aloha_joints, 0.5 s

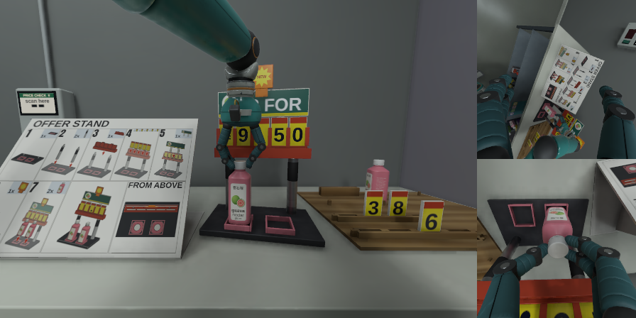R joints 122 -18 106 116 85 86 69, 435 -345 174, 13 -14 -98, 79 62 1, 20, tips 0 -19 145, 12 20 146, -12 18 146. L joints 105 108 -49 118 -60 76 24, 397 278 415, 56 -36 -75, 71 -25 66, 126, tips 0 75 145, 12 -74 147, -12 -74 147. Torso joints 470. Base. Head -46 6. Camera 172 -66 223, 69 -71 -11, -72 -70 0
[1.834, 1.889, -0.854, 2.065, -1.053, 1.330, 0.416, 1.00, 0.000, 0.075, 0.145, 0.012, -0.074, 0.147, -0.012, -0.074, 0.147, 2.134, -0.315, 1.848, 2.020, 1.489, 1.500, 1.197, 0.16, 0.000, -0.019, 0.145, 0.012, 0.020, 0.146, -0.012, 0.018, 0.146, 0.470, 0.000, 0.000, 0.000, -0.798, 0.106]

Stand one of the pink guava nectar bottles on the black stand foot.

[1.833, 1.890, -0.855, 2.065, -1.052, 1.329, 0.415, 1.00, 0.000, 0.075, 0.145, 0.012, -0.074, 0.147, -0.012, -0.074, 0.147, 2.121, -0.324, 1.865, 2.029, 1.511, 1.482, 1.194, 0.05, 0.000, 0.001, 0.136, 0.012, 0.003, 0.140, -0.012, 0.003, 0.141, 0.470, 0.000, 0.000, 0.000, -0.796, 0.106]
